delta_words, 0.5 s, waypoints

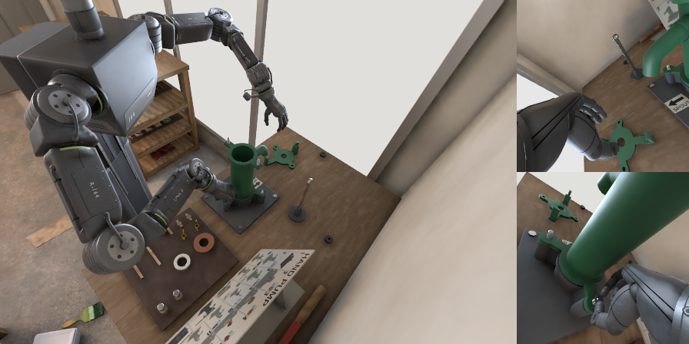R -59 756 487, 2 100 -1, 100 -2 6, 4, tips 15 27 91, 15 49 92, 5 37 56, -8 35 50, -18 34 46. L 107 638 768, 0 100 0, -83 0 55, 41, tips 13 -12 104, 18 -66 105, 4 -66 105, -11 -67 102, -23 -69 92. Base. Camera 839, 6 77 64, 100 -7 0

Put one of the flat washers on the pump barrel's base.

R right 0 open 5t500496500i500506500m500500502r500500502l500500501 L right 0 open 1t500501500i500500500m500500500r500500500l500499500
